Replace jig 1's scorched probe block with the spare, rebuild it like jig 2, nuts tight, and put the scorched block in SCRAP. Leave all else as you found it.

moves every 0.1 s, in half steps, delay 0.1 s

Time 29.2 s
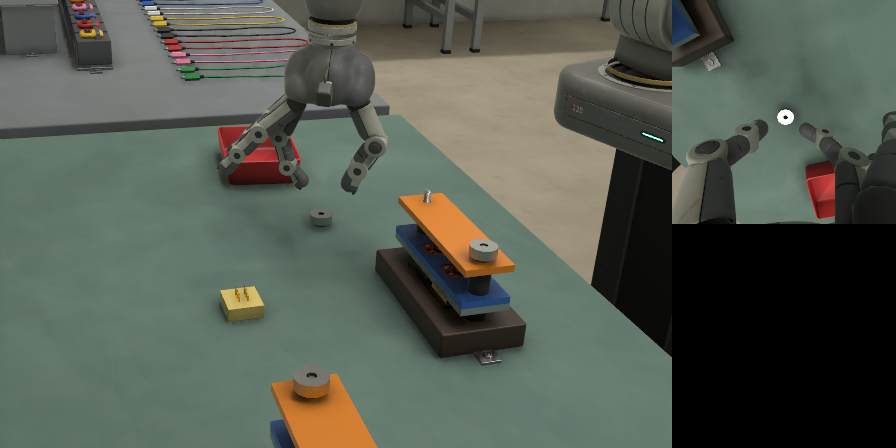C526 R502618536499600500401499512042t500466676i530624657m500531678r470625657e571482550

R538432439502498499500
R543448426500496497500
R548464418500496497500
R551478416500496500500
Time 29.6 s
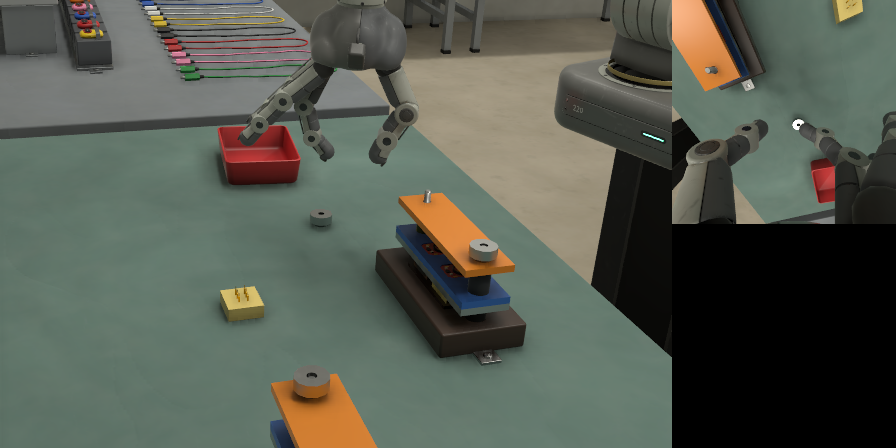C526 R511604522500600500400500510042t500466676i530624657m500531678r470625657e584476551

R553486415500494500500
R553488412
R552490413499496498500
R553490415499496498500
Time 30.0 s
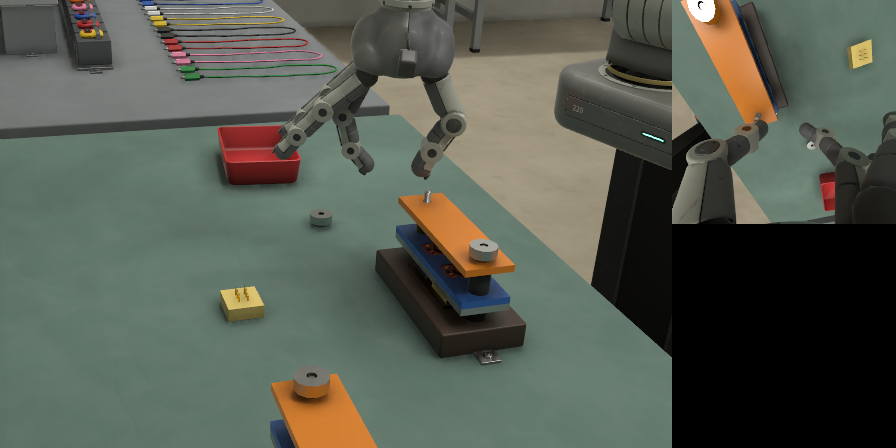C526 R523601503499600500400499506042t500466676i530624657m500531678r470625657e590475548

R553488415499496498500
R553488412500494500500
R553490415500496500500
R551500419499496498500
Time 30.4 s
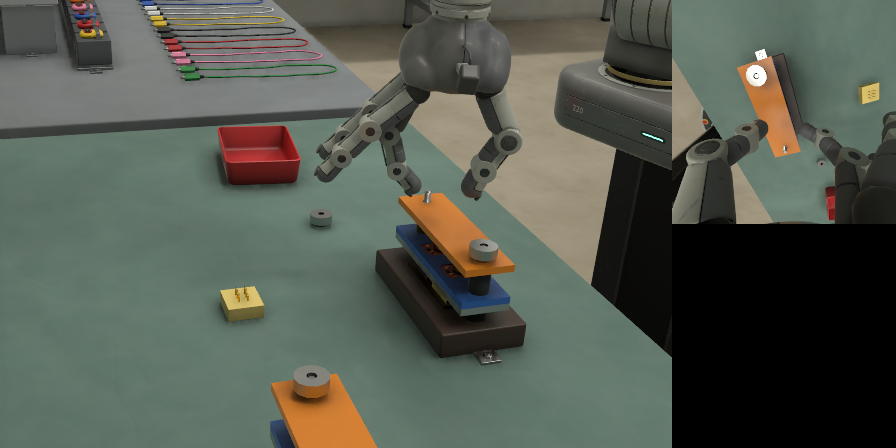C526 R535599483500600501400500503042t500466676i530624657m500531678r470625657e592475544

R545516428499496498500
R531530447
R514538475
R504536495
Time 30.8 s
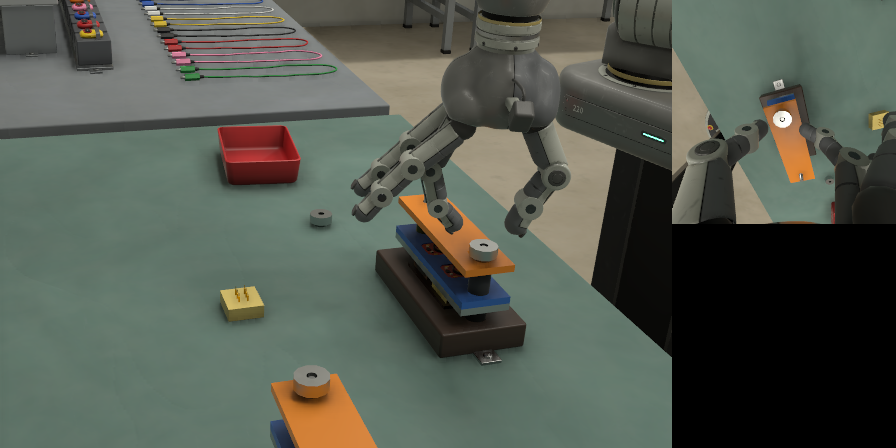C526 R543603469500600501400500501042t500466676i530624657m500531678r470625657e592478536

R498528501
R498518501
hold
hold
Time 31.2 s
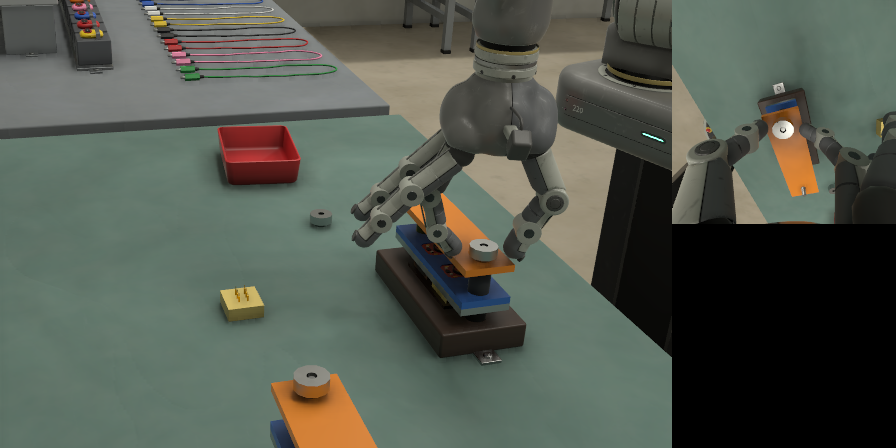C526 R543608469500600500400500501042t500466676i530624657m500531678r470625657e590480533

hold
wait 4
R500500500500498500500t500505500m500495500
hold
Rt500505500m500495500
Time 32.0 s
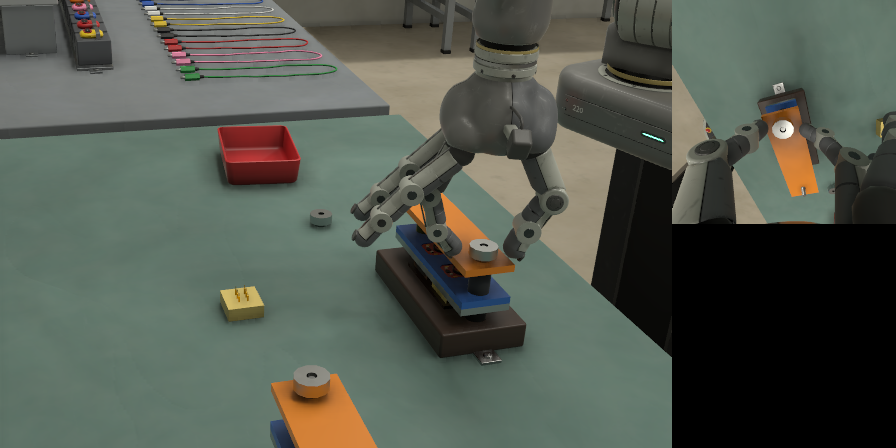C526 R543608469500600500400500500041t500467676i530624657m500531678r470625657e590480533

R500500500500498500500t500505500m500495500
Rt500505500m500495500
R500500500500498500500t500505500m500495500
R500500500500496500500t500501500m500495500
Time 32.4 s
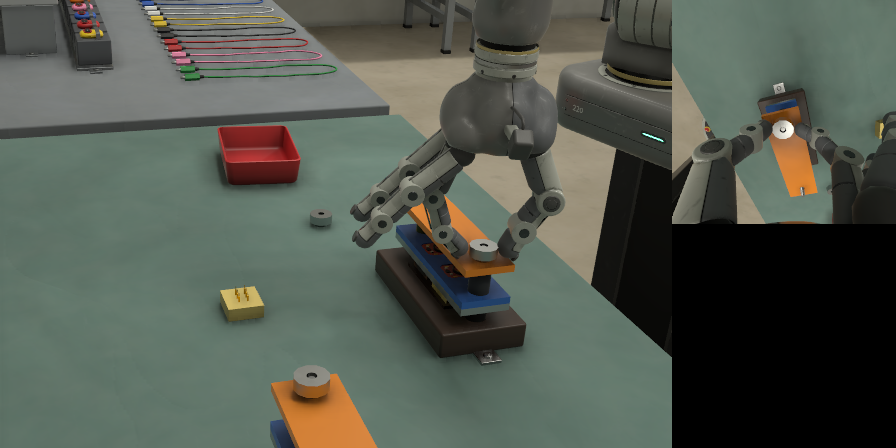C526 R543608469500600500400500499028t500473676i530624657m500524678r470625657e590480533

R498500501500494500500t500499500m500499500
R498500501500486500500t500512496i500497503m500482493r500498502
R500500500500472500500t500525490i500494505m500466483r500495505
R500500500500444500500t500534484i500493506m500454473r500491507
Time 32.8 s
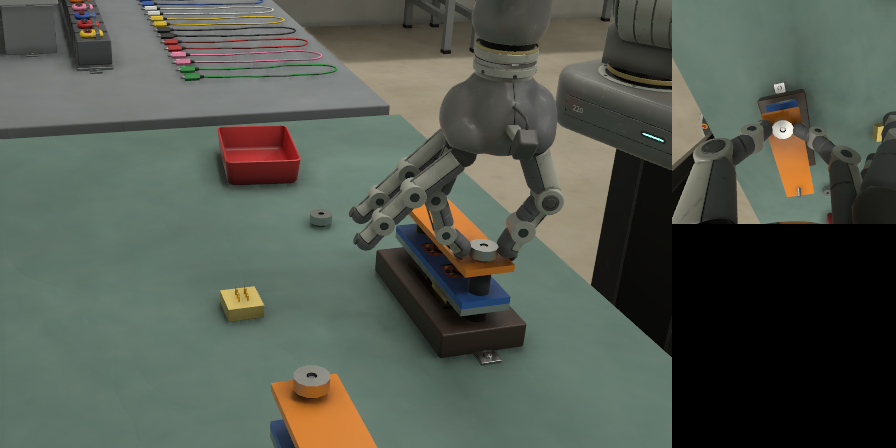C526 R543608469500600500400500493024t500473676i530624657m500521678r470625657e590480533

R500498500500418500500i500492506r500492507
R498498501500406500500i500492506r500492506
R498498501500404500500i500492506r500492506
R498498501500404500500i500492505r500492505
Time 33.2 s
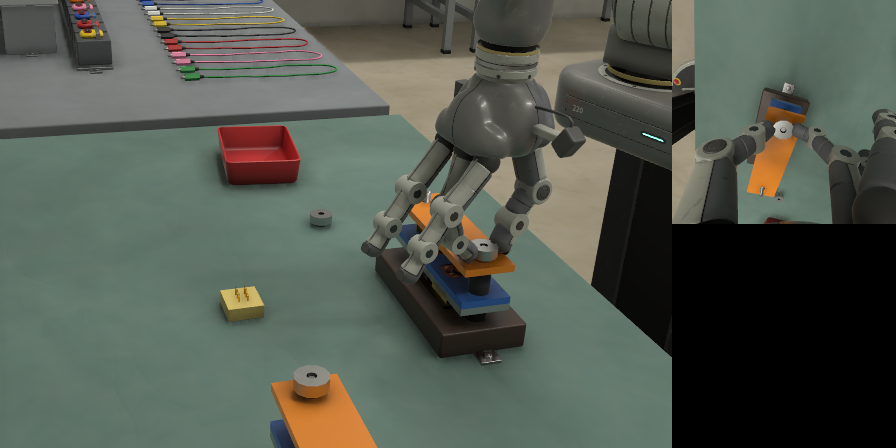C526 R543609469500600500420500440021t500476675i530615665m500520677r470615665e587480535

R498498501500404500500i500492505r500492505
R498498501500404500500i500492505r500493504
R498498501500404500500i500492505r500492504
R498498501500404500500i500492504
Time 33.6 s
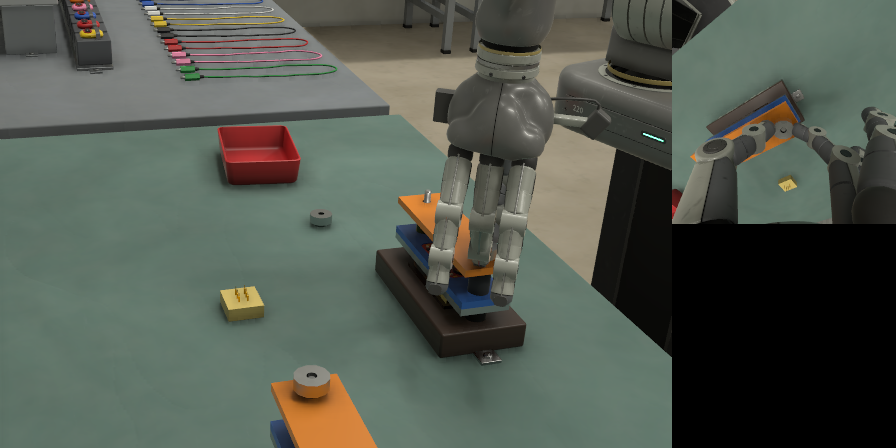C526 R544609469500600500482500402021t500476675i530605671m500520677r470606671e584480537

R497498502500404500500i500494503r500494503
R497498502502404499500i500496502r500494503
R497498502502410499500i500496502
R497498502500446500500
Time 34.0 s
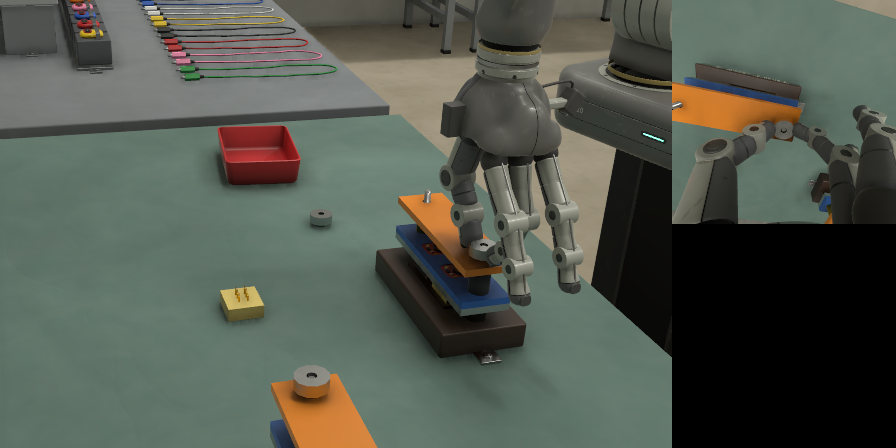C526 R544608469500600500554500416021t500477675i530598675m500520677r470598675e580480540

hold
hold
hold
hold
R500500500500500500500
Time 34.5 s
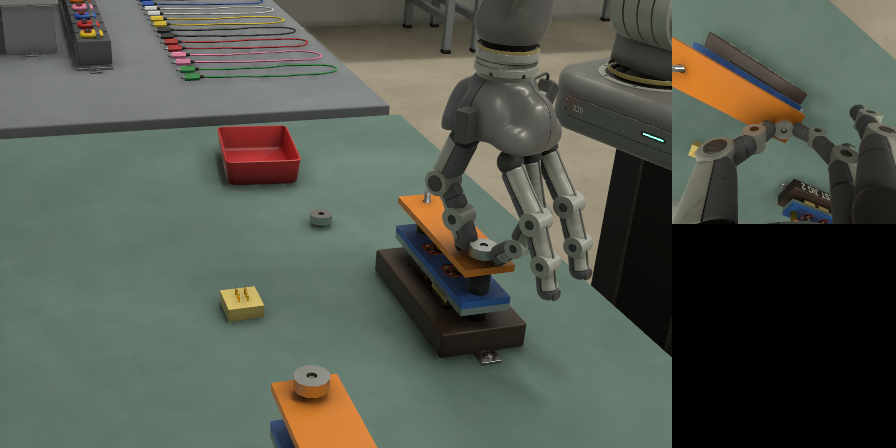C526 R544609469501600500573499432021t500476675i530595676m500520677r470595676e579481540

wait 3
Rt500519493m500470487
Rt500503499m500494499
Rt500499500m500501500
Rt500498500m500502500
Rt500497499m500503499
Rt500495500i500505497m500505500r500505497
Rt500494500i500517491m500506500r500517491
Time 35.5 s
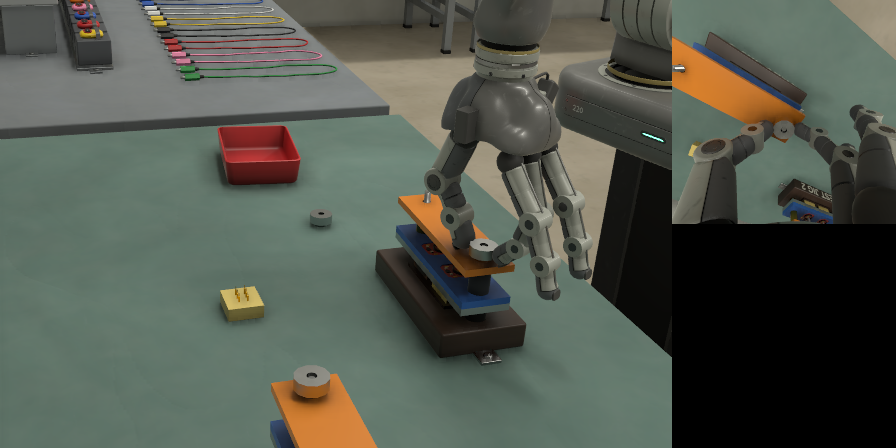C526 R544608469500600500573499432027t500474675i530595676m500524678r470595676e579481540

Rt500497500i500523486m500504500r500517490
R500498490t500498500m500502500r500516490
R499498464i500513490r500513490
R506498445i500509493r500512491
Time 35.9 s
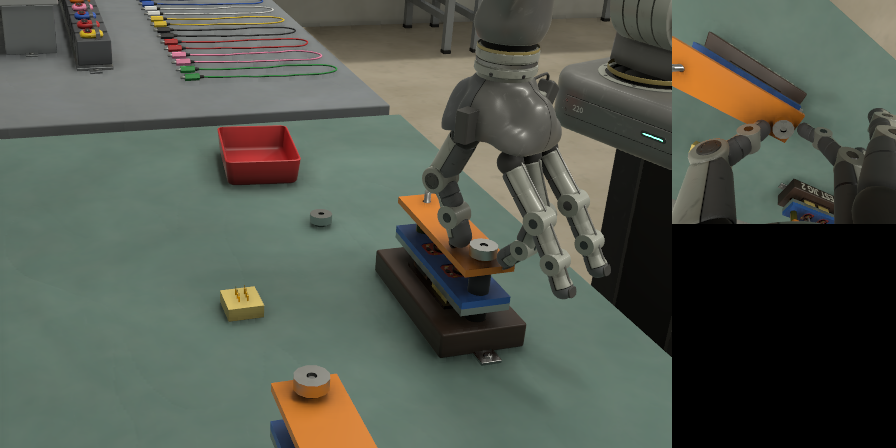C526 R544608468500600500573499432036t500469675i530615665m500529678r470612667e579481540

R520500442t500501500i500506495
R541500457t500503500i500503497r500504496
R562500484
R561498514i500503497r500501499
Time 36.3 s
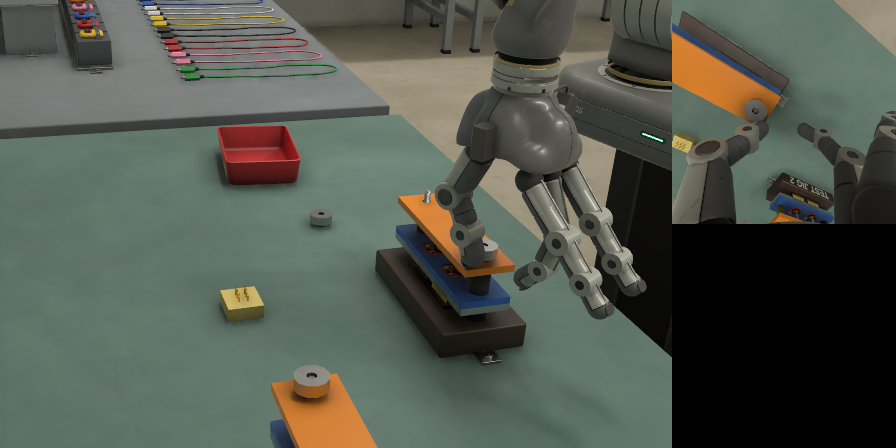C526 R548608457501600500573500432038t500468676i530622659m500529678r470624658e578484534

R538498547i500503497
R503498561500500500500i500503497
R472498551i500503497
R453500530t500499500i500503497
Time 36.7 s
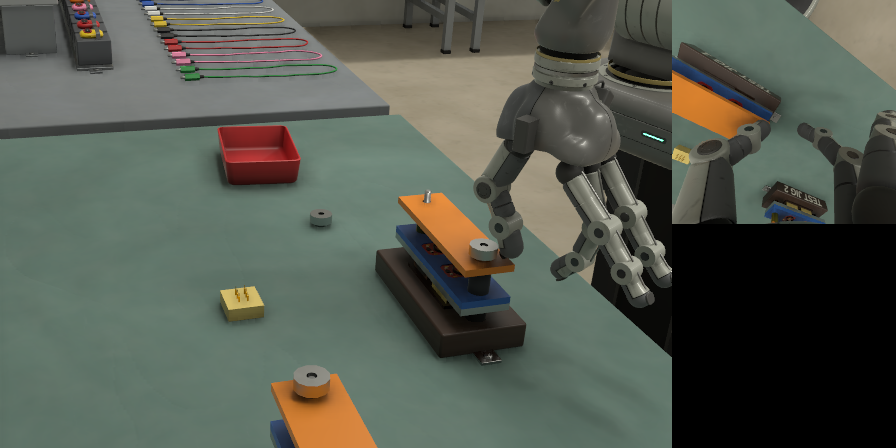C526 R556608465500600500573500432035t500470675i530620661m500529678r470625657e584479539

R445502504t500496501i500503497
R445500480
R458500454t500497501i500503497
R488502445t500501500i500503497
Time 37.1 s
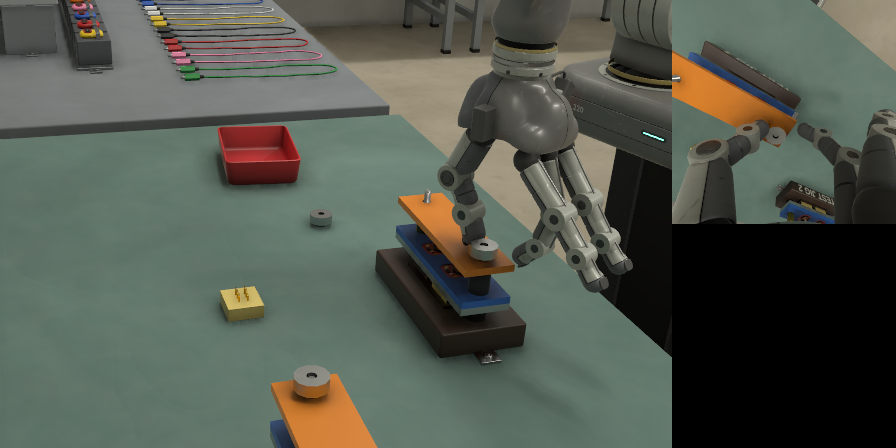C526 R546608468500600500572500431039t500466676i530618663m500529678r470625657e580480540

R516500445
R538500457t500504499i500505496
R560500480t500505499
R562498513t500506499
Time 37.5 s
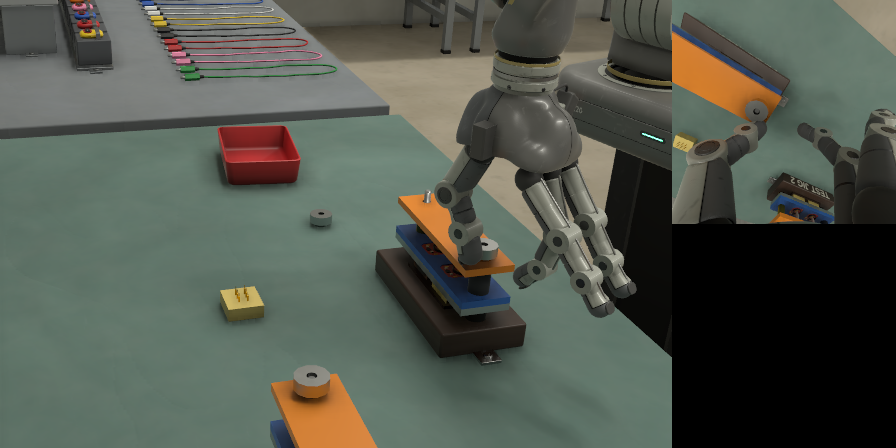C526 R547608457500600500573500432041t500465677i530616664m500529678r470625657e578484534

R540498547i500505496
R505498560t500501500i500504496
R472500551
R455500529i500504496
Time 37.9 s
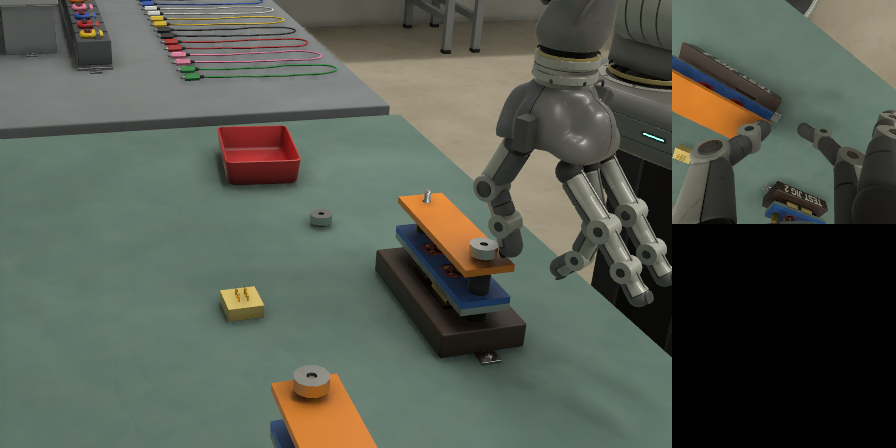C526 R556608465500600500573500432035t500471676i530622660m500529678r470625657e584479539

R443500503t500496501
R445500477t500495501
R461502454t500498500
R488502445
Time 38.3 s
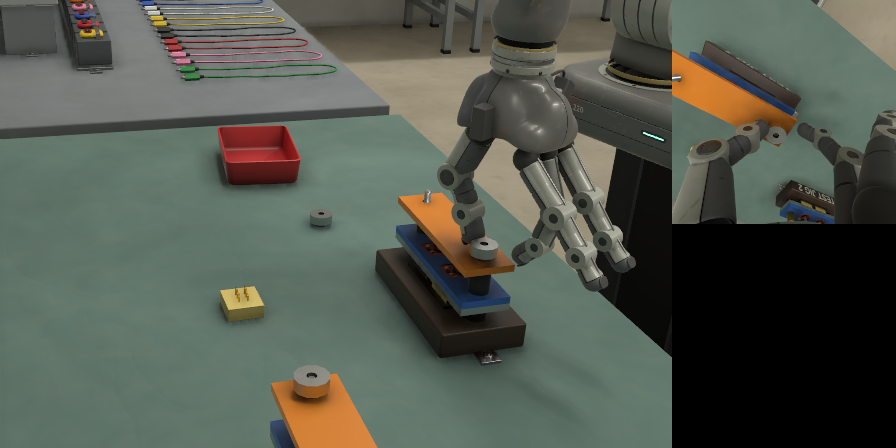C526 R546608468500600500572500431039t500466676i530621660m500529678r470625657e580480540

R516498445
R538498457t500504499
R561500479t500505499
R564500511t500506499
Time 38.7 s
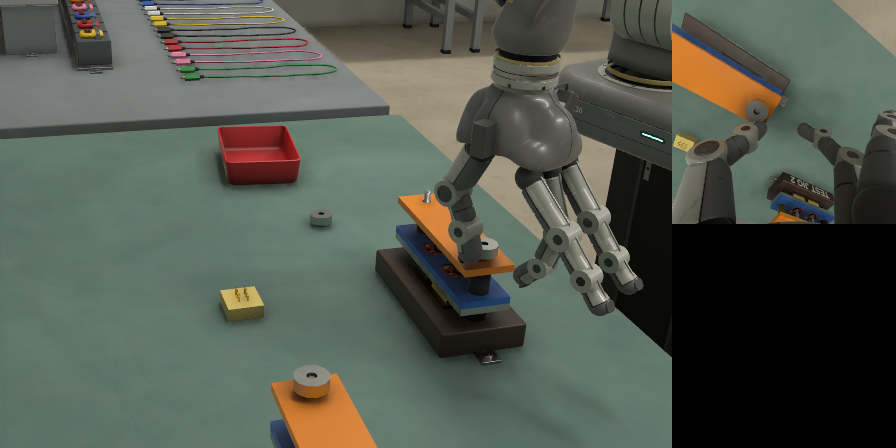C526 R547608458500600500573500432041t500465676i530621660m500529678r470625657e578484534

R540500547i500505496
R503498561t500501500
R472500551i500503497
R451500531
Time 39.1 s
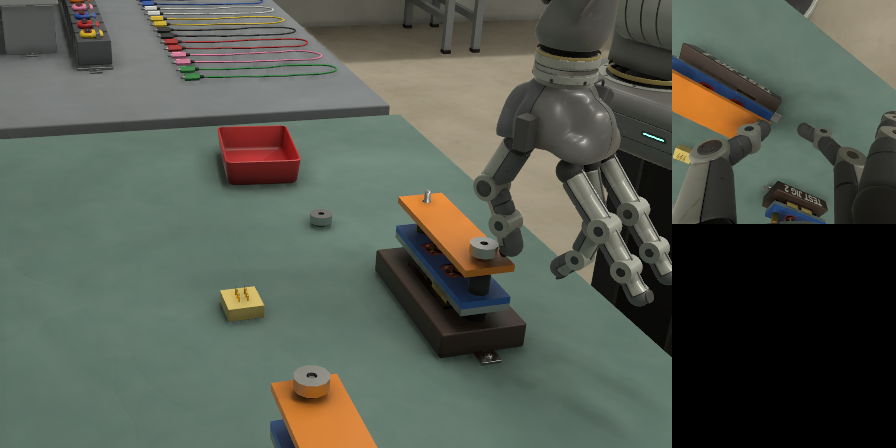C526 R556608465500600500573500432035t500471675i530624657m500529678r470625657e584479539

R435500511t500496501
R437500497t500495501
R465502492t500497501
Rt500499500
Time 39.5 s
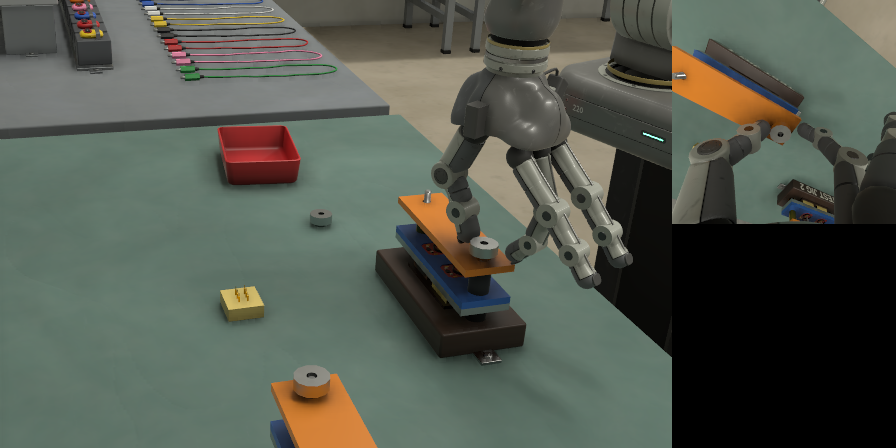C526 R544608470500600500573500431036t500469676i530625657m500529678r470625657e580480541

hold
Rt500501500
hold
hold
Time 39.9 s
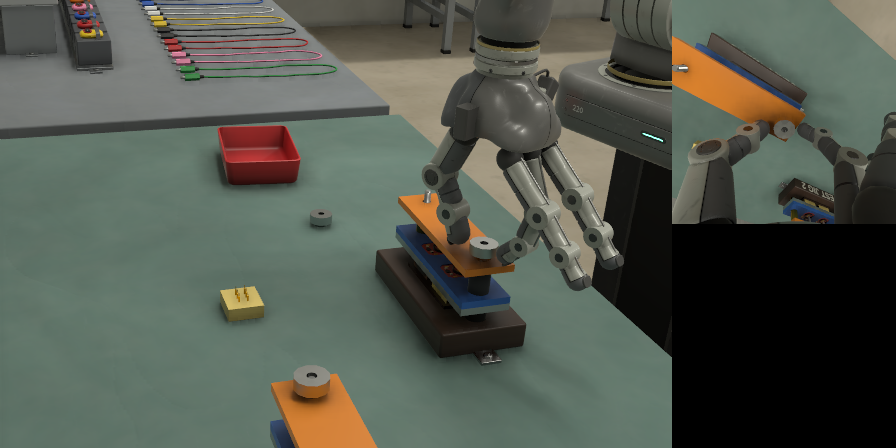C526 R543608469500600500573500432037t500468676i530625656m500529678r470625657e579480541

hold
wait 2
R501500473
R503500444
R517500440
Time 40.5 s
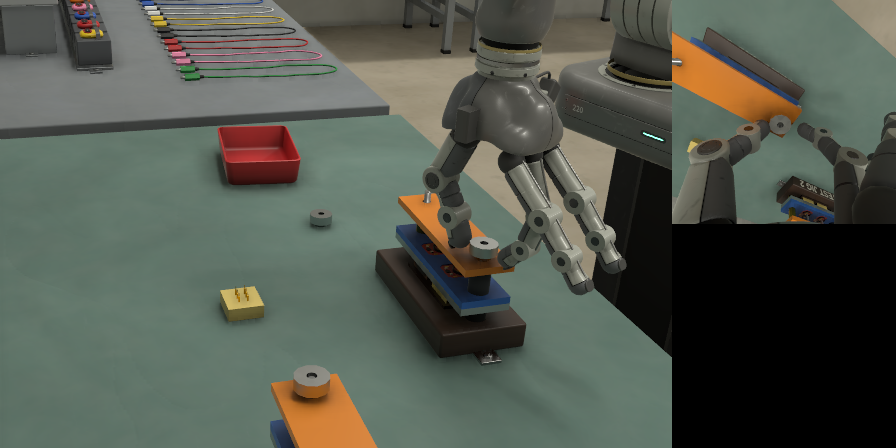C526 R543608465500600500573500432038t500468676i530625656m500529678r470625657e579481539

R535500452
R556498476t500503499
R566498503
R546498538
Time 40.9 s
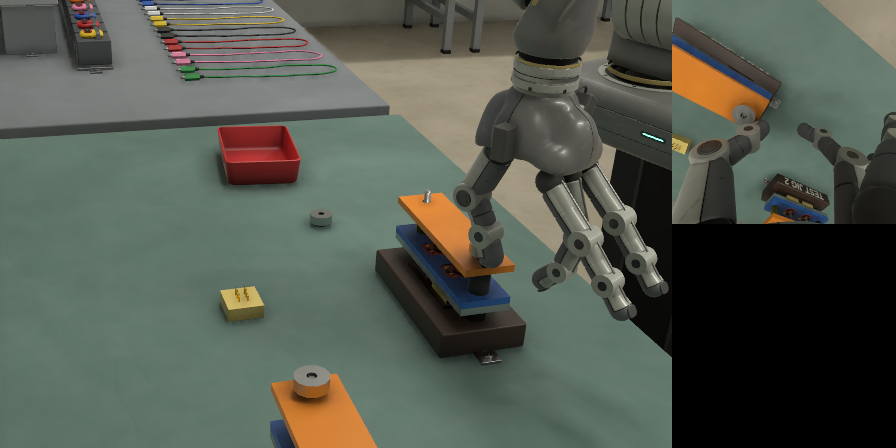C526 R552608457500600500573500432037t500469676i530625656m500529678r470625657e579483534

R513498561t500500501
R478500556t500499500
R457500537t500499500
R446502511
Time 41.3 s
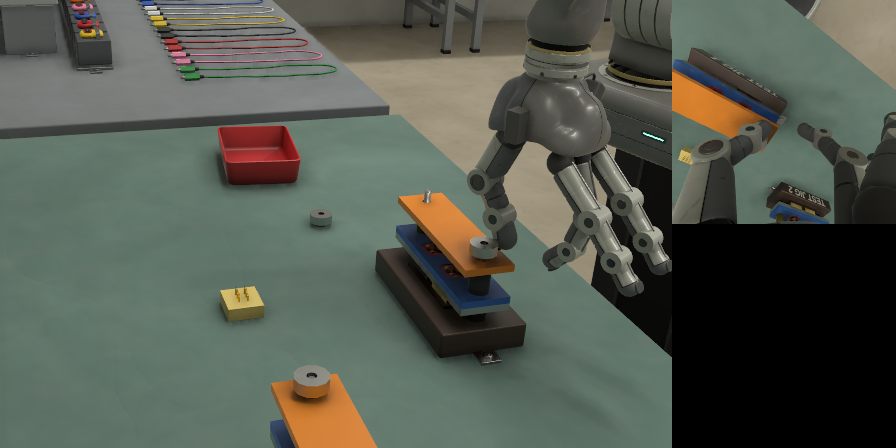C526 R554607468500600500573500432034t500472675i530625656m500529678r470625657e584479540

R443500488
R453500460t500497501
R478502447
R508500445
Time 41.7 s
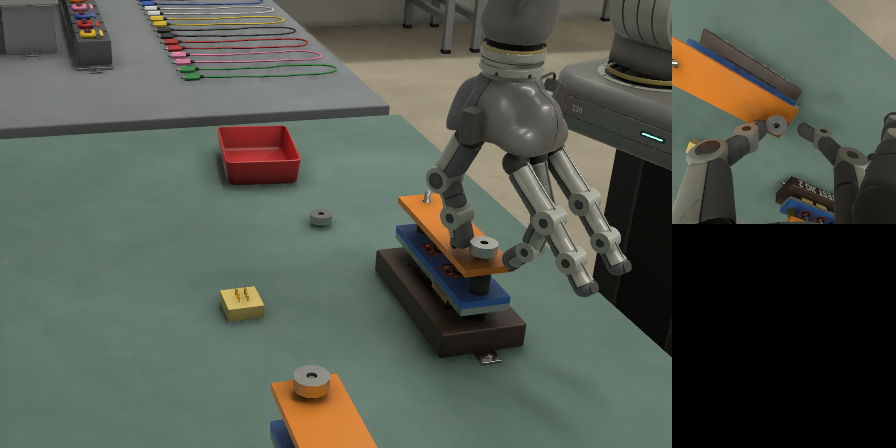C526 R544608465501600500573500431040t500465676i530625656m500529678r470625657e579481539

R532498451t500504499
R554498472t500505499
R566500500t500506499
R546500538
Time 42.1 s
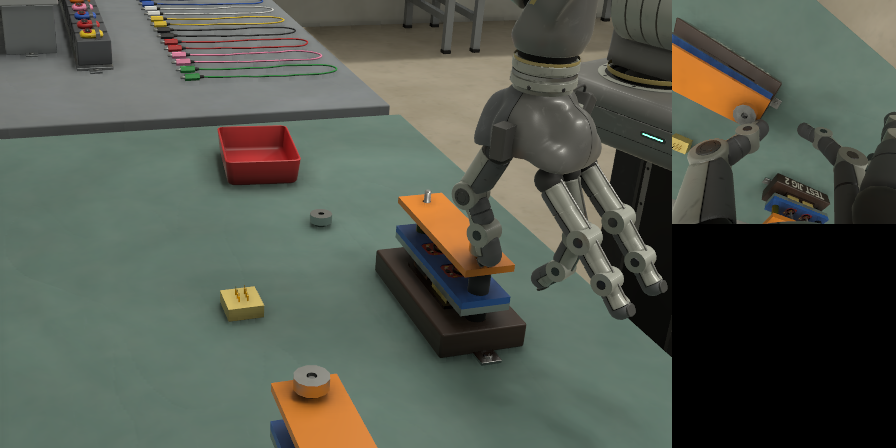C526 R552607457500600500573500432038t500468676i530625656m500529678r470625657e579483534

R515498560t500501500
R480498555
R457500537t500499500
R446502511
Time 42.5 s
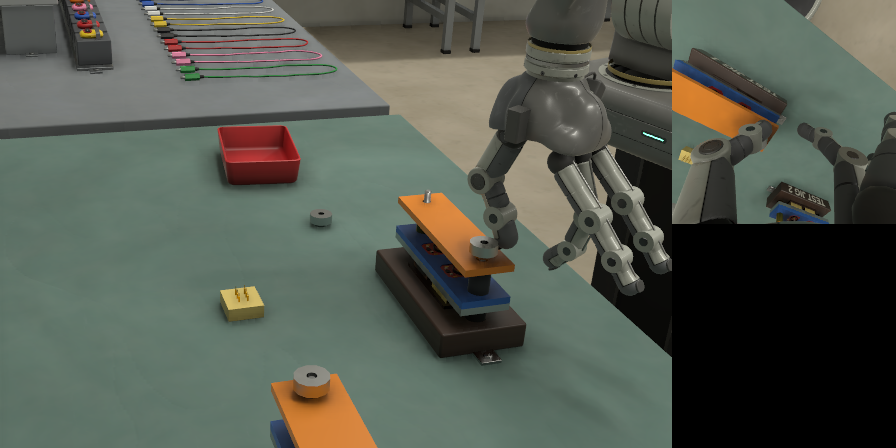C526 R554607468500600500573500432033t500472675i530625656m500529678r470625657e584479540

R445500487t500495501
R454500459
R478502447
R508500445
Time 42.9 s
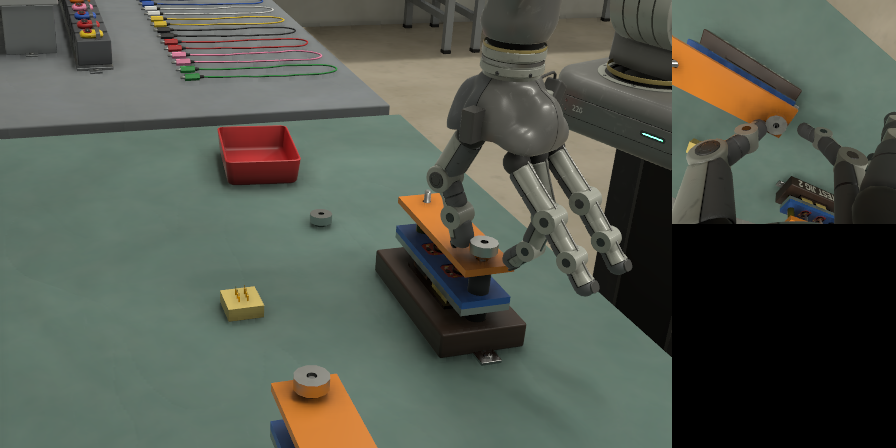C526 R544607465501600500573500431041t500465676i530625656m500529678r470625657e579481539

R531498449t500504499
R554500472t500505499
R567500502t500506499
R548498537
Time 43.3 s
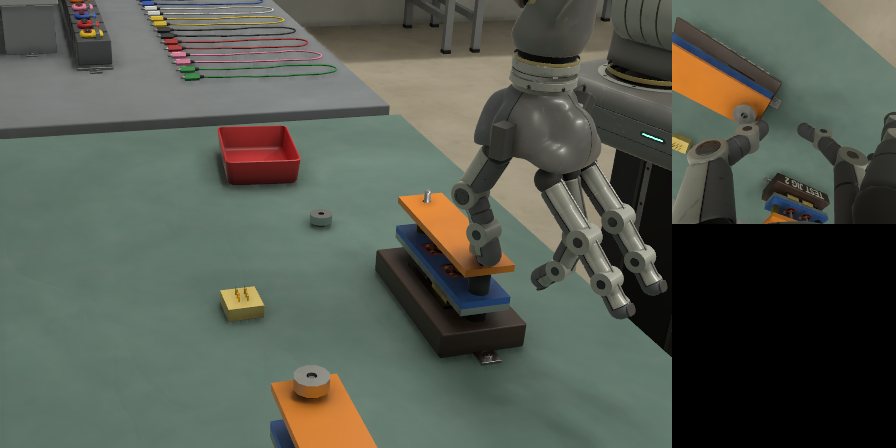C526 R552607457500600500573500432038t500468676i530625656m500529678r470625657e579483534

R514498559
R480500555t500499500
R457500537t500499500
R446500511
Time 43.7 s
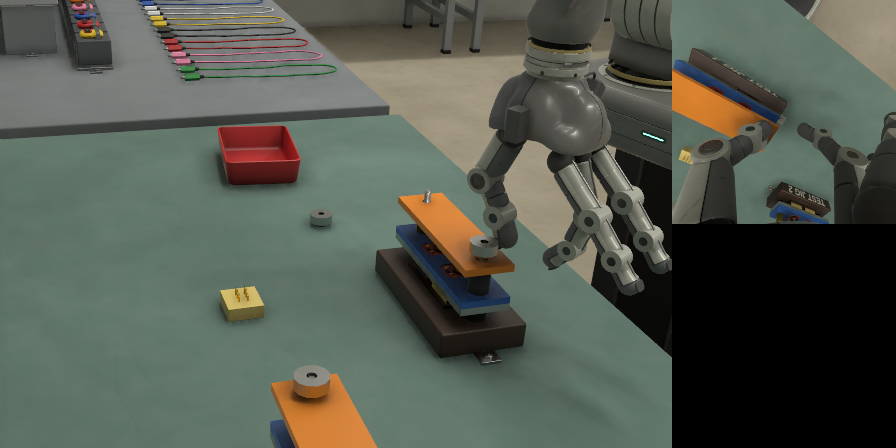C526 R554607468500600500573500432034t500472675i530625656m500529678r470625657e584479541

R444500486t500496501
R455500460t500497501
R478502447t500501500
R508500445
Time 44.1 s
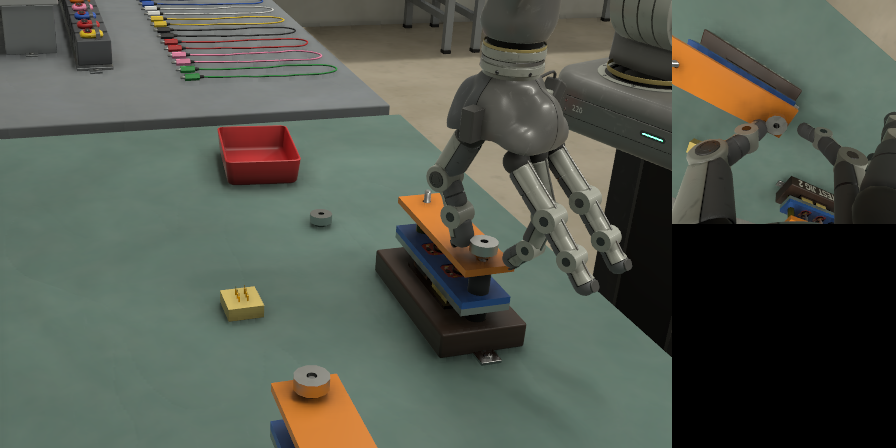C526 R544607465501600500573500431041t500465677i530625656m500529678r470625657e579481539

R531500449t500504499
R555500471t500505499
R568500499t500506499
R545498537t500504499
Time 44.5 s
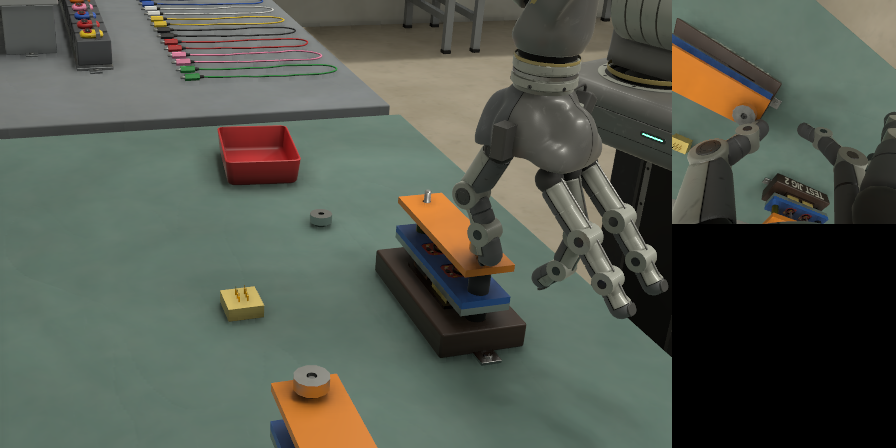C526 R552607457500600500573500432038t500468676i530625656m500529678r470625657e579483534

R512498560t500501500
R480500555
R457500537t500499500
R441500517
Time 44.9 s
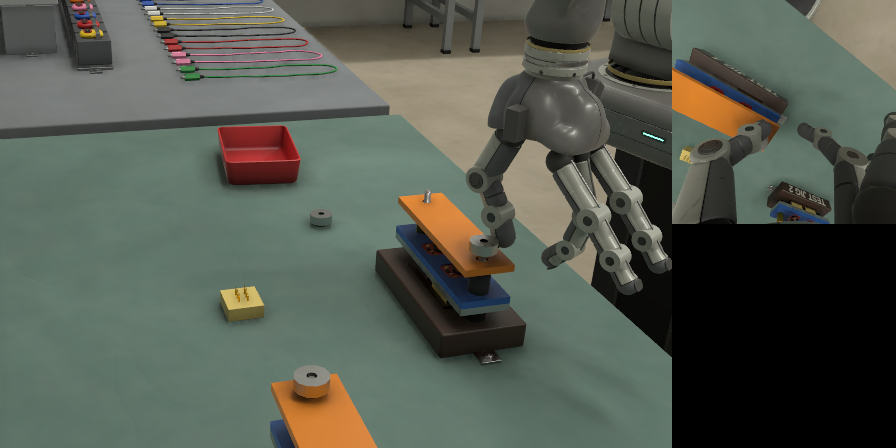C526 R553607468500600500573500432035t500470675i530625656m500529678r470625657e584479541

R437500500t500498500
R459502494t500499500
hold
hold
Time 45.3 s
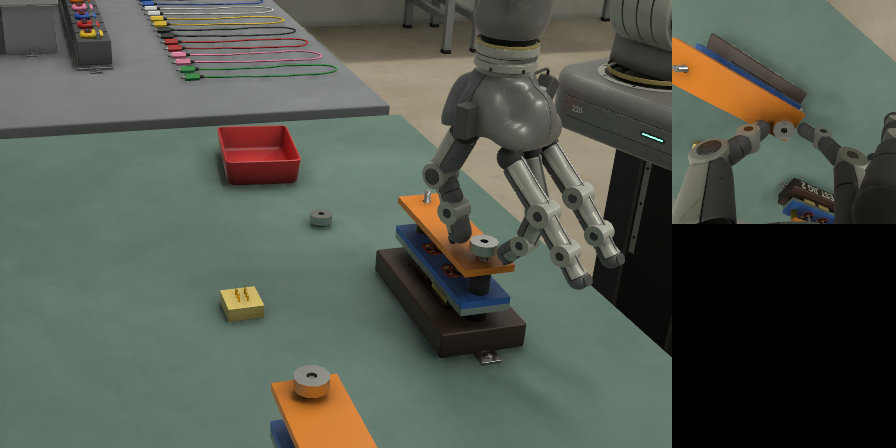C526 R543607469501600500573500432037t500469676i530625656m500529678r470625657e580480541

hold
R497500500
hold
hold
hold
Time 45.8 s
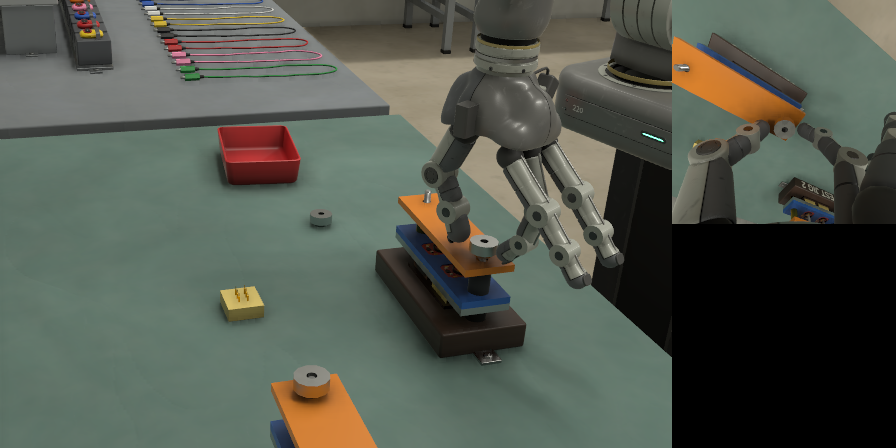C526 R543607469500600500573500432037t500468676i530625656m500529678r470625657e580480541

Rt500504500m500496500
R500500500500498500500
R500500500500496500500t500504500m500496500
R500500500500494500500t500504500m500496500
R500500500500490500500t500504500m500496500
R500500500500482500500t500504500m500495500
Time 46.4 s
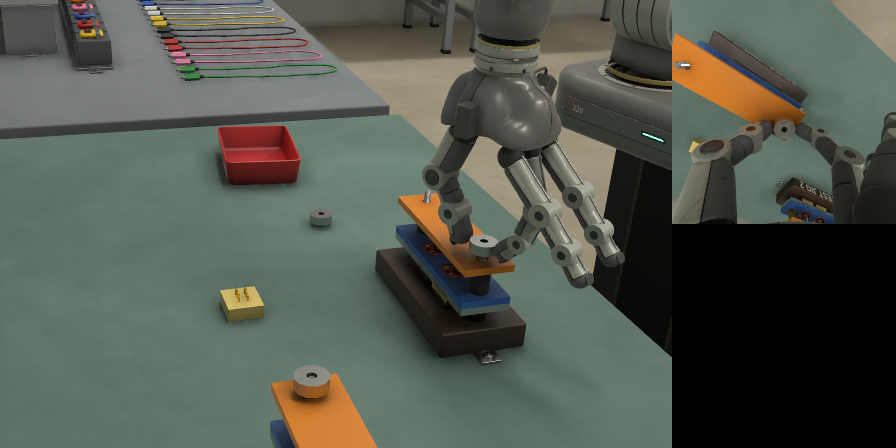C526 R543607469500600500575500434029t500472676i530625656m500525678r470625657e580480541

R500500500500466500500t500499500m500499500
R500500500500454500500t500503499i500497503m500493498r500498502
R500498500500454500500t500508497i500493506m500486495r500493506
R500496500500462500500t500511496i500493506m500482493
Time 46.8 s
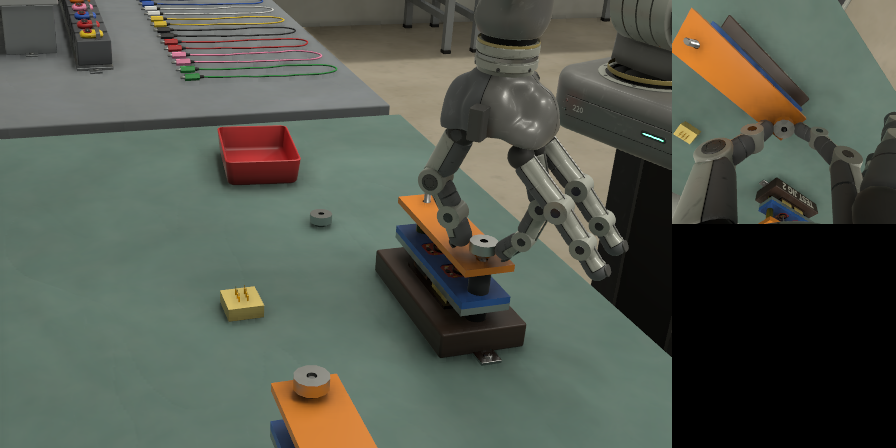C526 R543607469500600500589500454027t500474676i530625657m500523678r470624657e578481541

R498496501500472500500i500492506r500492506
R498496501500482500500t500511497i500492506m500483494r500492506
R500496500500490500500i500492506r500492506
Ri500492505r500492505
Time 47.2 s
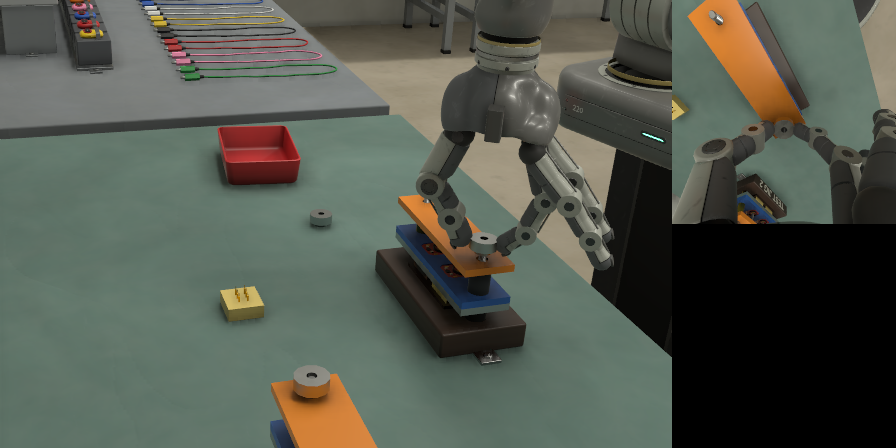C526 R543607469500600500597500476023t500475675i530616664m500522678r470615665e577481543

Ri500492505r500492505
Ri500492505r500492505
Ri500492505r500492505
Ri500492505r500493504
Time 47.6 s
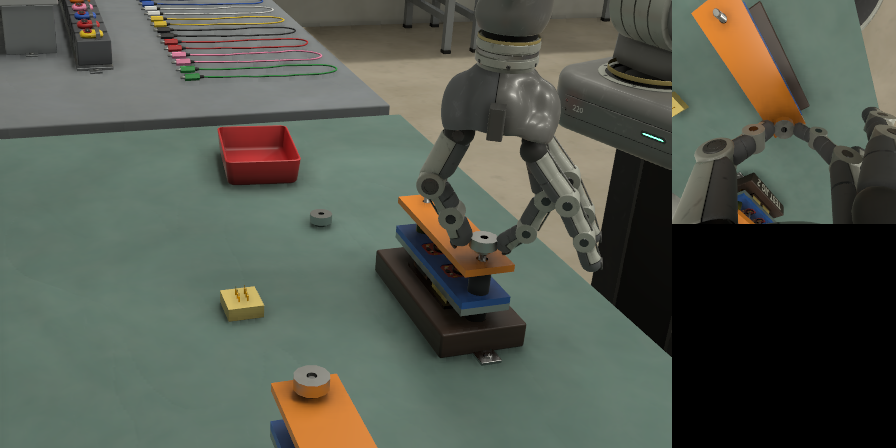C526 R543606469500600500597500477023t500476675i530606671m500522678r470606671e577481543

R500498500
R500488500
R498478501500504500500
R490468510500520500500i500501499r500498501
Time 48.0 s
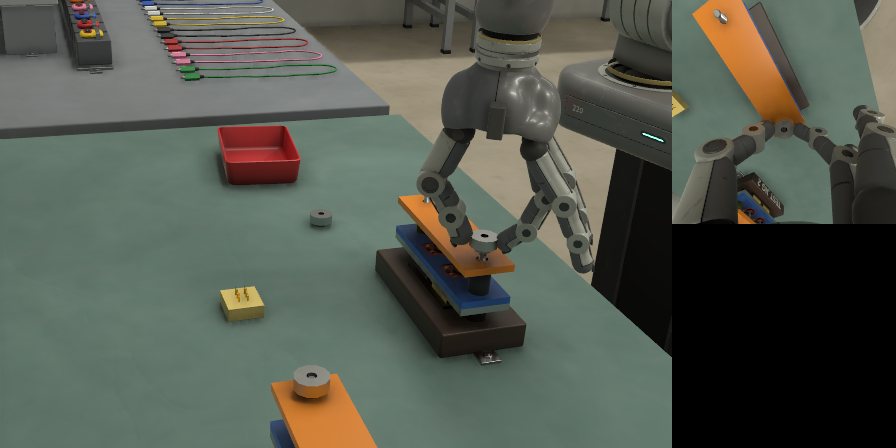C526 R543605469500600500597500477023t500476675i530598675m500522678r470599675e578480543

R477464519500538500500
R463484531500564500500
R450512540500586500500i500498501
R445528543500594500500
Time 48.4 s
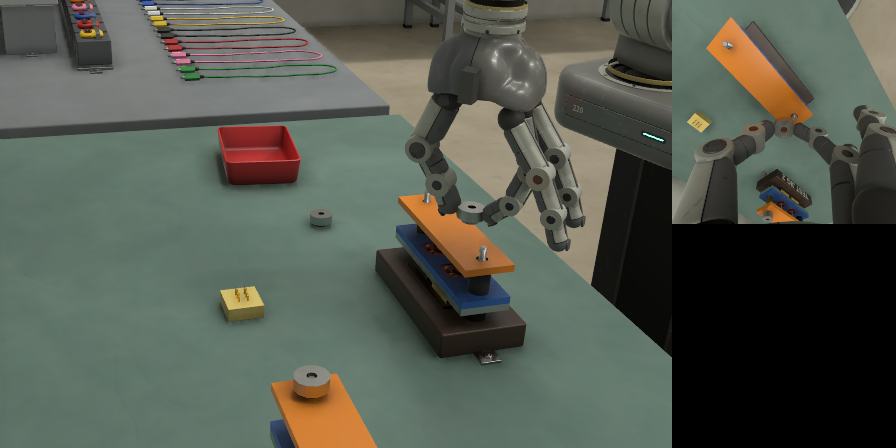C526 R538599473500600500586500449023t500476675i530599675m500522678r470598675e581478546

R446532545500596500500
R446532545500594500500
R445534543500594500500
R445532543500596500500
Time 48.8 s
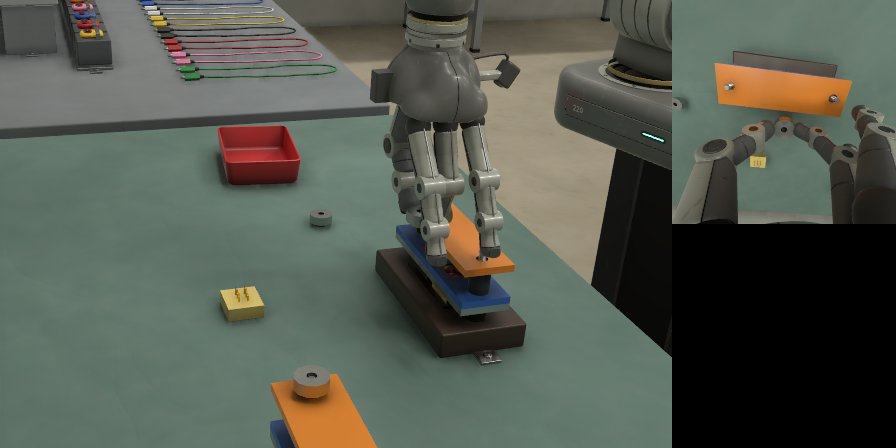C526 R526606483500600500529500404023t500476675i530597676m500522678r470598676e578480545

R445532543501596502500
R445532543501594502500
R445534543500594500500
R445534543500594500500
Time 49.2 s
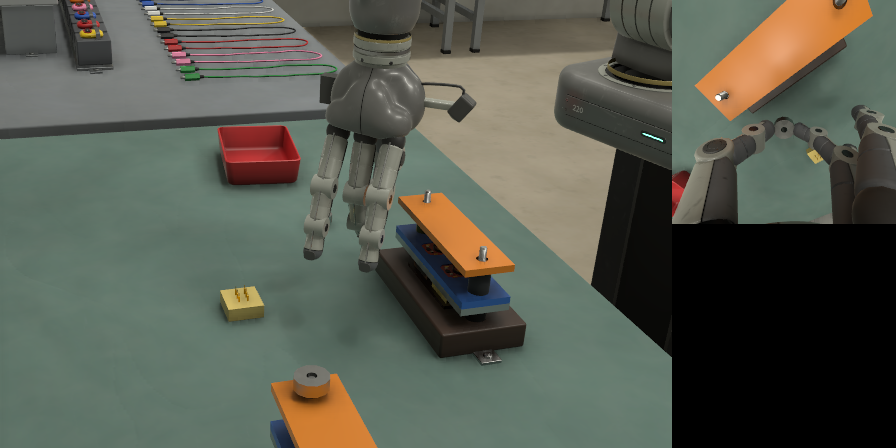C526 R514614493500600500456500410023t500476675i530597676m500522678r470598676e573483542

R446536545501594502500
R450544540500588503500
R456552535498578501500
R473554524500550500500
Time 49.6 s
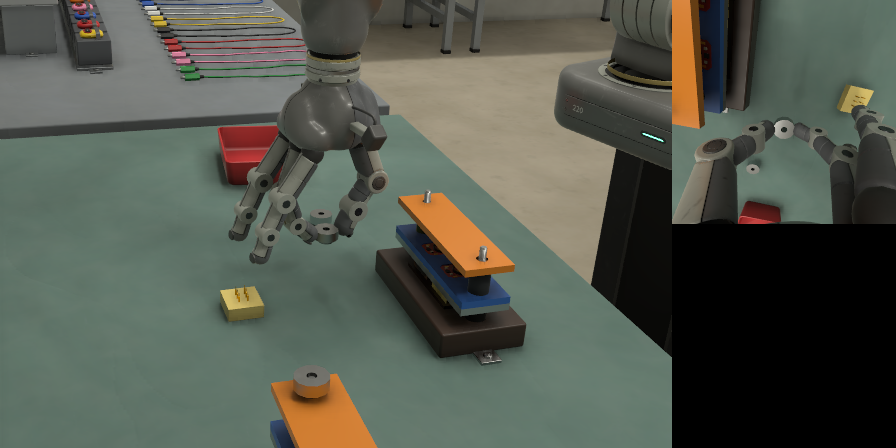C526 R501623502500600500408500461023t500476675i530597676m500522678r470598676e566488538

R488546511501524502500
R497530502
R500516500
R500508500
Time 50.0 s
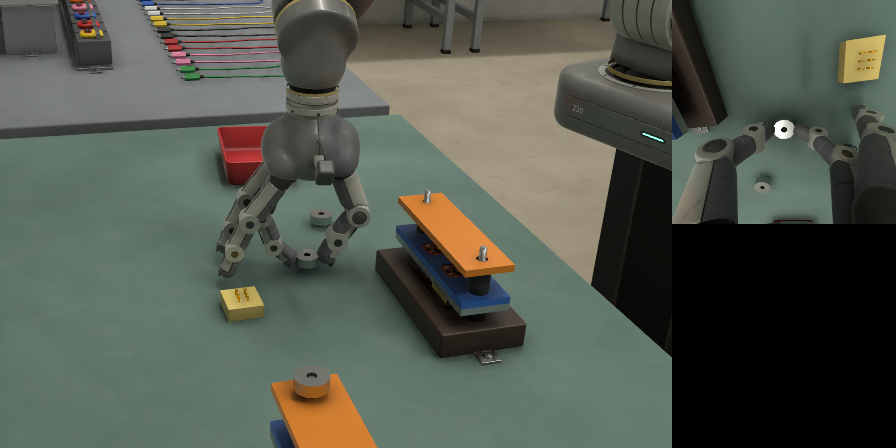C526 R498633506500600501401500486023t500476675i530597676m500522678r470598676e561493534

hold
hold
R500500500
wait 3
Rt500505498m500491497
Rt500501500m500499500
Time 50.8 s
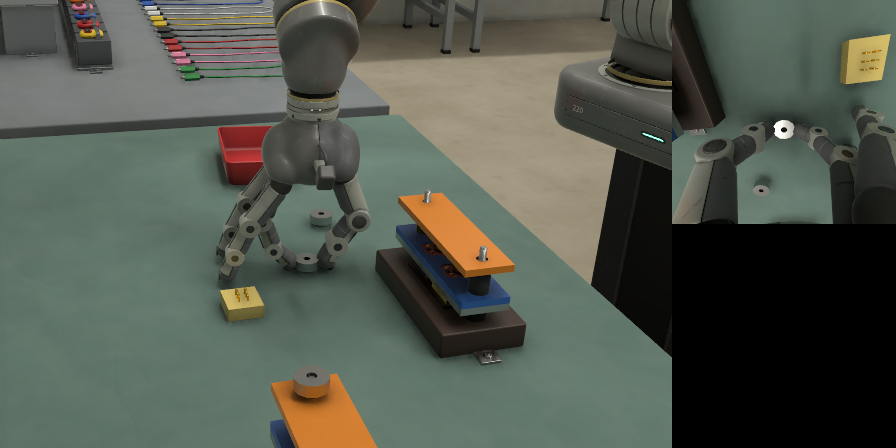C526 R497634506500600500401500485023t500476675i530597676m500522678r470598676e560494534

Rt500498500m500501500
Rt500497500m500503500
Rt500496500m500503500
Rt500492500i500508496m500508500r500508496
